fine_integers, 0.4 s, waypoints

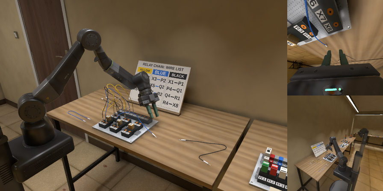R 522 -401 85, -24 -53 -81, 94 -34 -6, 26. Base. Camera -372 -1022 677, 73 56 -39, 59 -80 -5
52225,-40090,8520,22178,15883,-7625,2572,0,0,0

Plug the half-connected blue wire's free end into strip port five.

45718,-43338,2811,22023,15741,-7860,2172,1,6,0
